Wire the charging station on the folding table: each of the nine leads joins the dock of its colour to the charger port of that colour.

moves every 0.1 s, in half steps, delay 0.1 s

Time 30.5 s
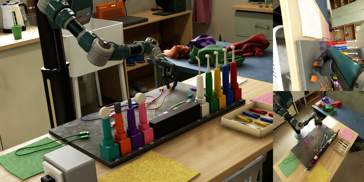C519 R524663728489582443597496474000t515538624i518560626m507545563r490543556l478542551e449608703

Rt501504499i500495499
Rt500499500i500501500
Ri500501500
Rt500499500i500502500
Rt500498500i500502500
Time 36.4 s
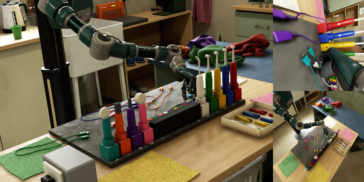C519 R540663682477582447589496455006t515532624i515563626m507543574r490540566l479539560e452600698

Rt501505499i502490498
Rt501513496i503483494m500500497r500500498l500500498
Rt502519493i504477491r500500497l501500497
Rt502519493i504476491m500500497
Rm500500497r500500497l501501497
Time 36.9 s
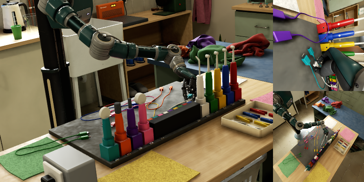C519 R540663682477582447589496455003t515534625i515561627m507543572r491540564l479539558e452600698

Rm500500497r500500497
Rm500500497l500500498
Rm500500497r499500497l500500498
hold
R496496504m500500497r500501497l500501498
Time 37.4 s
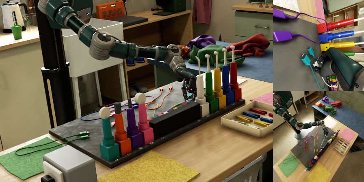C519 R540663682477582447589496455002t515535624i515561627m507544567r490540560l479540554e452600698

R496482510e504488494
R495466520m500500497r500501498l500501498
R496458548500498500500
R491466578500496500500
R489480604500492500500m500501499r500501499l500501499
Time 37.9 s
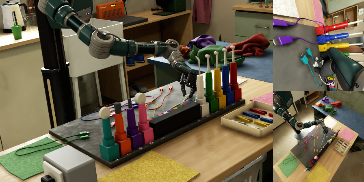C519 R539657688477582448590497456003t515534624i516560627m507544564r490541557l478541551e452598696

R487490616500490500500
R487498622500490500500e520514539
R485500621500492500500r499502499e522512543
R485500621498492500500
R485502619500492502500
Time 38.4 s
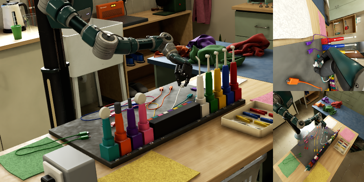C519 R537656716482582446593496463003t515534624i516560627m507545563r490543556l478542551e455601703

R487512606500492502500
R490524586500494500500
R494534552500496500500
R497534524
R498524506
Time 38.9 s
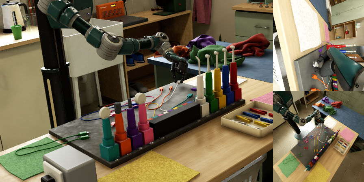C519 R535661737484582445595497468003t515534624i516560627m507545563r490543555l478542551e458606716

R498510502
hold
hold
Rt501515495i502483494
Rt501505499i501494499
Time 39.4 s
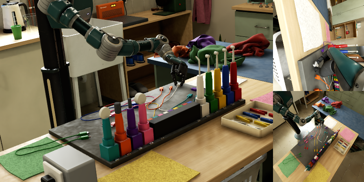C519 R535663737484582445595497468003t515534624i516560627m507545563r490543555l478542551e458607717

Rt500499500i500501500
Rt500499500i500501500
Rt500498500i500502500
Rt500498500
Rt500495500i499506499m500500502r500499501l500499501
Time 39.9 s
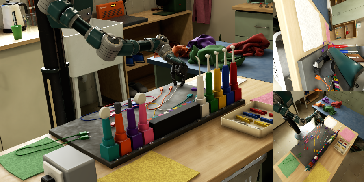C519 R535663737484582445595497468008t515531625i515562627m507545563r490543555l478542551e458607717

Rt500494500i499506499m500499505r500499502l501497503
Rt500497500i499504499m500499504r500498506l501498505
Ri500501499m499499507r500499504l500499503
Rr500499506l500501504
Rm499500505r500499505l501499504
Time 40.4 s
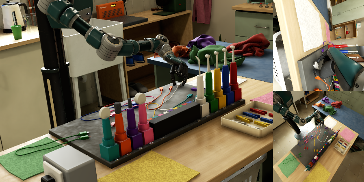C519 R534663737484582445595497468014t515526625i515567625m506543570r490541561l478540555e458607717

Rm500500502l501499504
Ri500499500m500500502
R498498502r500500501
R498492502
R498484502m500501501e506490494
R500474502
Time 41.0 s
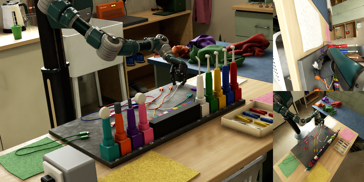C519 R534662737484582445595497468014t515526625i515567625m506543574r490540566l479539559e458607717

R500466500
R498464502
R498466502
R500478504
R500490502
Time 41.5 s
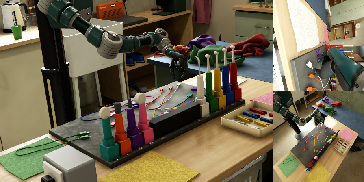C519 R534655737484582445595497468014t515526625i515567625m506544574r490540566l479539559e459604714

hold
hold
R498486502
R498472502
R500466502
R498472502
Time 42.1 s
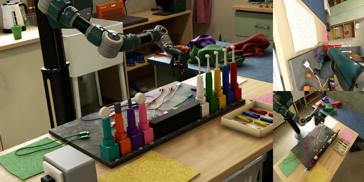C519 R534651737484582445595497468014t515526625i515567625m506544574r490540566l479539559e460603714

R498482502
hold
hold
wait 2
B500501500
B504509500
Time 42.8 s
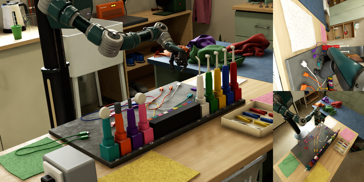C519 R534648737484582445595497468014t515526625i515567625m506544574r490540566l479539559e460602713

B510523500
B516538500
B518545501
B517542501
B512529500
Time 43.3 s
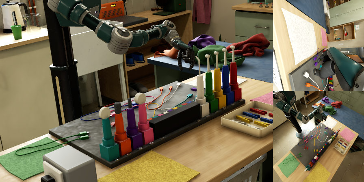C519 R547648749484582445595497468014t515526625i515567625m506544574r490540566l479539559e471602723

hold
hold
hold
hold
hold
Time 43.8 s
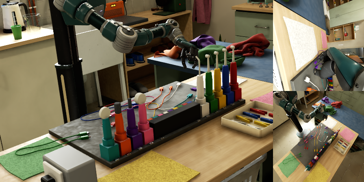C519 R549648751484582445595497468014t515526625i515567625m506544574r490540566l479539559e476602727

hold
hold
hold
R498498500
hold
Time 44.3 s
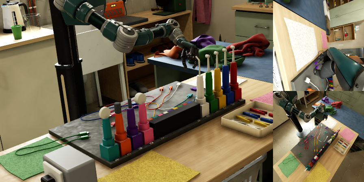C519 R550648752484582445595497468014t515526625i515567625m506544574r490540566l479539559e476602727

Rt500502500i500499500
R489500487500504500500t500504499i500498500
R478500465500508500500t500502500i500499500
R463502436500514502500t500504499i500497499
R456502418500518502500t500499500i500499500
R458502400500522502500t500499500e461498440
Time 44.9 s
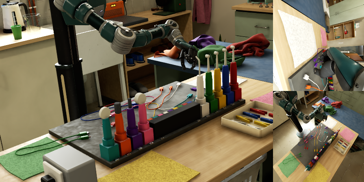C519 R546648745481582446593497463010t515530624i515566625m506544574r490540566l479539559e473603722

R469502391502522502500e463490440
R487502383502520502500e468484447
R503502384500516502500e476484457
R515502385500514502500e485482467
R523502385500512502500e493480476
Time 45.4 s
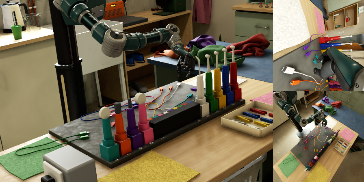C519 R540649717471582451585499448011t515529624i515565625m506544574r490540566l479539559e464601709

R527502385500512500500e499478482
R527502385498512500500
R527506391500510500500
R524508401500510500500
R519518427
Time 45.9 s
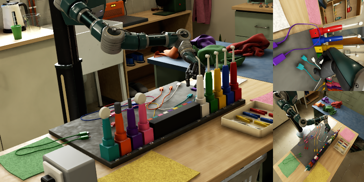C519 R546650688464582455579501439011t515529624i515565625m506544574r490540566l479539559e464596704

R512526458498504498500
R505524484
R500512498
hold
hold
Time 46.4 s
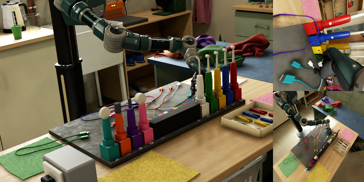C519 R549655677463582456577500436011t515529624i515565625m506544574r490540566l479539559e466595707

R500520496498500498500
R501540488496500496500
R498550490496500496500
R498538496
R500520504
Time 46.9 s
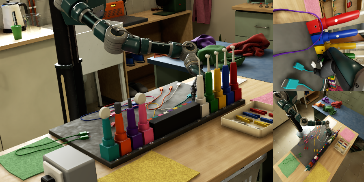C519 R549661675464582455577498436011t515529624i515565625m506544574r490540566l479539559e467598709

R498506504
hold
Rt503500500i500499500
hold
Rt504500501
R498500502
R496498502t503505500i501494500
Rt502506500
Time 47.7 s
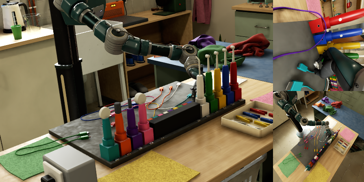C519 R549663675465582454577497436010t513529624i515565626m506544574r490540566l479539559e467599710

Rt502506500i500494500
Rt501506500i500494500
Rt502507500i501494500
Rt502504499i501498499
R498500500t502509497i501492497m500500499r500500499
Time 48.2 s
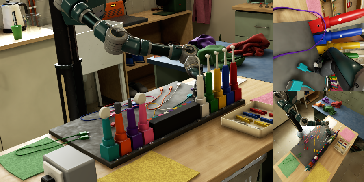C519 R549663675465582454577497436003t513533625i516559626m506544574r490540566l479539559e467599710

Rt502515494i502486494m500500497r500500497l501500498
Rt503519493i503481492
Ri503482493m500500497r500500497l501500497
Rt503517494m500500497r500500497l501500497
Rm500500497
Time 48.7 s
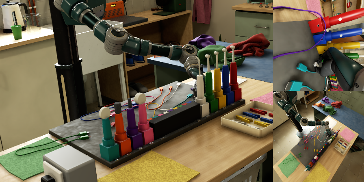C519 R549663675465582454577497436000t514535624i516558625m506544571r490540563l479539557e467599710

Rm500500497r500500497l500500498
Rm500500497l500500498
Rm500500497r500501497l500500498
R498496504
R498482508m500500497r500501498l500501498
R497466516t502514495i503484494r500501498
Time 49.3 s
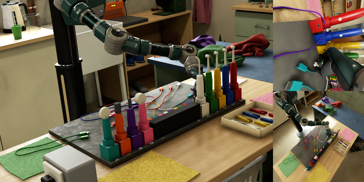C519 R549663675465582454577497436001t514535624i516558625m506544566r490541558l479539553e467599710

R494458538500496498500t502509498i502490497m500500497e493488480
R491462564500492498500t501507498i501491497m500501498r499501499l500501499
R488474588500488500500t501509498r499502499
R487486606500484500500t502511496i502489496l500501500
R487496614500482500500t502513496i502487496l500501500
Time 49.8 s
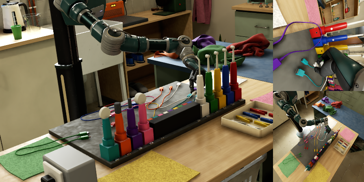C519 R547655689469582452581496441002t514534625i516557626m507545563r490543556l478541551e464598706

R487498614500482500500t502515495i502486495
R487500612500484502500t502516495i502484494e509514520
R487500612500484502500t502514495i503486494e513512525
R487500612500482500500t502509498i502491497e513514527
R487504608500482500500i501492497e513516531
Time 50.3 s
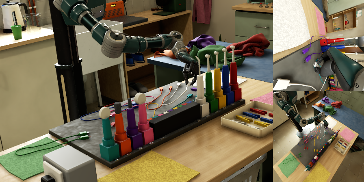C519 R545655716476582448589496454002t514534624i516557625m507545562r490543556l478542551e464602709

R488518592500486500500t502509498
R491530570500490500500m500500501
R494538542r500500501
R497534518
R500520504
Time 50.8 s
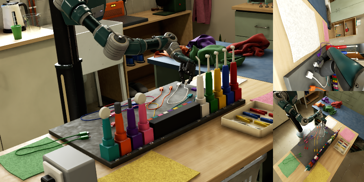C519 R543661734482582446593496463002t514534625i516557625m507545563r490543556l478542551e466607717

R498508502
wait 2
R500498502t501507498i501494498
Rt500502499i500498499
Rt500499500i500501500
Rt500499500i500501500
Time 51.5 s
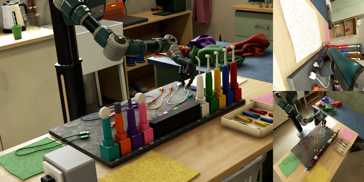C519 R543663734482582446593496463003t514534625i516558625m507545563r490543557l478542551e465608718

Rt500498500i500502500
Rt500498500i499502500
Rt500495500i499505500m500499501r500499501l500499501
Rt501496500m500500502r500500502l500500503
Rt501498500m500499504r500497504l501498505
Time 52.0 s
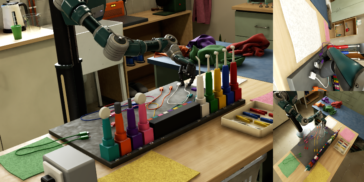C519 R543663734482582446593496463009t514529625i515562626m507545564r490543557l478541552e465608718

Rm500499508r500499503l501499503
Rr500497504l501498505
Rm499501504r500498503
R498498502m499500502r500499503
R498492502m500500502r500500502l500500502
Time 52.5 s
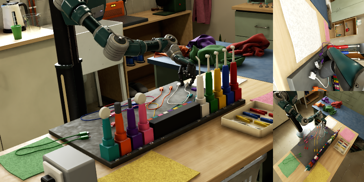C519 R543663734482582446593496463011t514528625i515565626m506544572r490539563l478539558e465608718

R498482502
R500472502r500500502
R500468502l501500500
R500466502r500501501
R498466502
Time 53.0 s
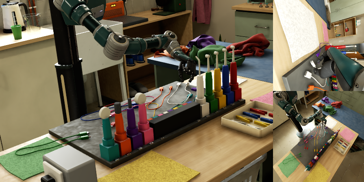C519 R543658734482582446593496463011t514528625i515565626m507544574r490539566l479539560e466606717

R498476502
hold
hold
hold
hold
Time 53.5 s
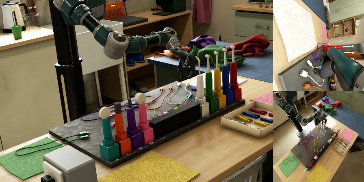C519 R543654733482582446593496463011t514528625i515565626m507544574r490540566l479539560e466605715

R500498504e491518512
Re479542525
Re470558537
Re468558543
R500500500e470554549
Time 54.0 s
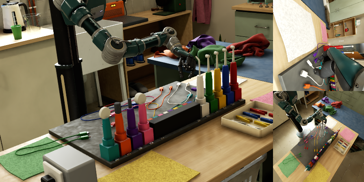C519 R543654734481582446593497463011t514528625i515565626m507544574r490540566l479539560e462612719

Re472552553
Re471548559
R498498502e473544563
Re475538565
Re484526549
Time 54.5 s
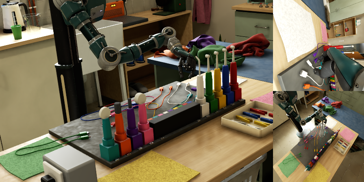C519 R543654734482582446593497463011t514528625i515565626m507544574r490540566l479539560e455624733

R498500502
hold
hold
hold
R490490496498492500500t501499500i500502500
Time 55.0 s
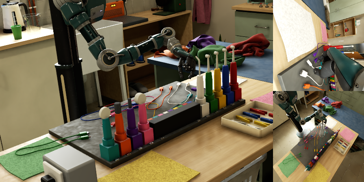C519 R543654734482582446593496463011t514528625i515565626m507544574r490540566l479539560e453628739

R480482489498484500500t501498500
R469474481500474500500
R461470476500466500500
R457466474500462500500
R455464474500460500500
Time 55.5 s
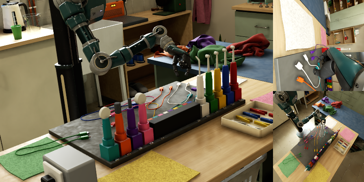C519 R537649729493582443598496482014t515527625i515566626m507544574r490540566l479539560e445629731

R455462474500460502500
R455462472500460502500
R455462472500460502500
R455464472500458500500
R455464472500458500500
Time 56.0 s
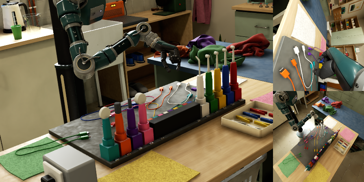C519 R527640722512582444598497517014t515526625i515566626m507544574r490540566l479539560e429626713

R455464470500460502500
R457462470500460502500
R457464470500460502500
R455470470500458500500
R455478470500458500500
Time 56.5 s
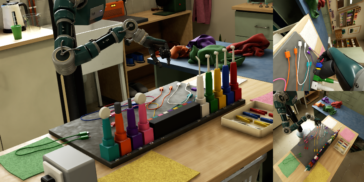C519 R517631714531582452586498551014t515526625i515566626m507544574r490540566l479539560e412612695

R455490470500458502500
R457498470500460502500
R459510470500460502500
R457520470500460500500
R457528468500458500500
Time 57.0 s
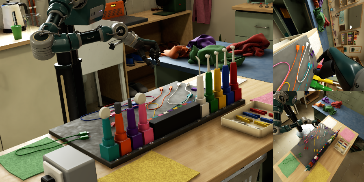C519 R507630707545582465563499578014t515526625i515566626m507544574r490540566l479539560e395590682

R457532468500460500500
R459530468500460500500
R459532470500458502500
R459530470500458502500
R459530470500458500500
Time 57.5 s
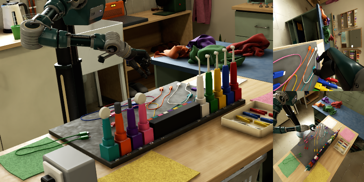C519 R496637699554582482532499595014t515526625i515566626m507544574r490540566l479539560e387578680

R459530470498458500500
R459530470498458500500
R461530470498458500500
R461532470500458500500
R463534472500462500500
